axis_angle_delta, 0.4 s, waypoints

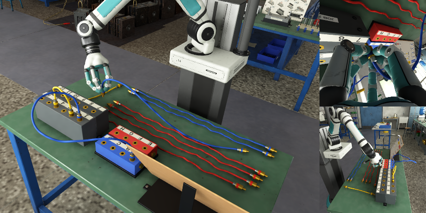R 598 -165 191, 25 53 -81, 42 69 59, 14, tips 0 -22 144, 14 -6 146, 7 9 145, -7 9 145, -14 -5 146. Base. Camera 1290 560 798, -70 -44 -57, -57 82 6

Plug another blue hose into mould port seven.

position: 6.0 0.2 -0.6; rotation: 0.16 -0.98 -0.07 2.0; gripper: 0.0; thumb: 0.0 0.2 -0.1; index: -1.5 0.7 -1.0; middle: -0.8 -0.9 -0.7; ring: 0.9 -0.9 -0.8; little: 1.4 0.5 -0.9
base: 0.0 0.0 0.0
